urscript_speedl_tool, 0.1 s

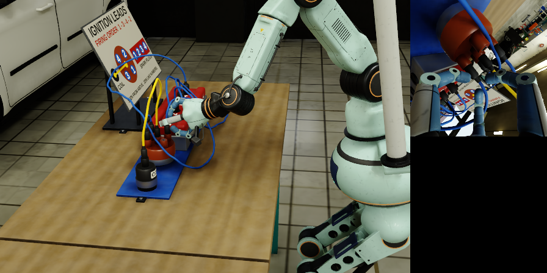R -134 636 1487, -81 42 41, -48 -87 -7, 29, tips 0 -24 133, 18 11 132, -19 11 133. Base. Camera 770, -1 42 91, 100 3 0

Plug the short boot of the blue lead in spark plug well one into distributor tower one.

speedl(in_tool([-0.010, 0.018, -0.104, 0.00, 0.00, 0.00]), a=5)
rq_move(206)
set_thumb([0.000, 0.000, 0.000])
set_index([0.000, 0.000, 0.000])
set_middle([0.000, 0.000, 0.000])
set_base([0.000, 0.000, 0.00])
